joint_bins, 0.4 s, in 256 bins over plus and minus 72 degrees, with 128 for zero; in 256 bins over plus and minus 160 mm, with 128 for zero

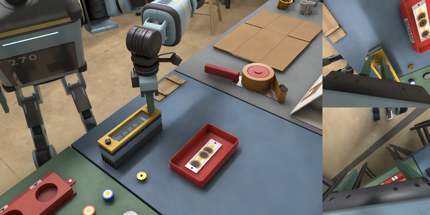R joints 140 47 -86 127 -72 96 -99, 394 -177 157, 0 0 -100, 0 100 0, 110. L joints 143 52 -104 107 -79 87 126, 505 265 104, 0 0 -100, 95 -31 0, 25. Torso joints 298. Base. Camera 1181 37 715, -70 27 -66, 40 91 -5

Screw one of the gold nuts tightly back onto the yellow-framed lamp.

128 128 128 128 128 128 128 255 128 128 128 128 128 128 138 44 128 128 128 128
